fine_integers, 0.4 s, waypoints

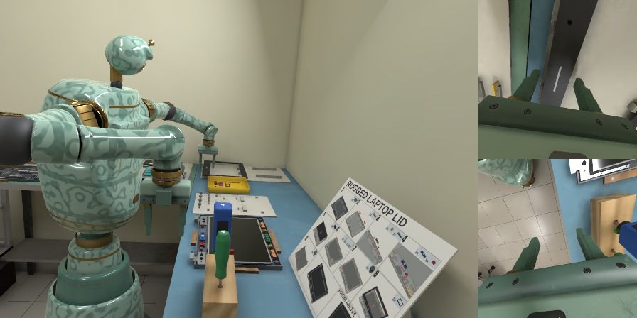R 360 -362 146, 1 0 -100, 99 13 1, 66. L 300 737 40, -2 0 -100, 99 13 -2, 62. Base. Camera 550 -1070 488, -4 98 -21, 100 5 7
36010,-36158,14556,20719,23535,40,6585,29957,73707,3991,-20650,-23509,172,6231,0,0,0

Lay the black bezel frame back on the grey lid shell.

36004,-36164,14556,20719,23548,53,6585,29987,73629,3996,-20658,-23499,163,3077,0,-2,3
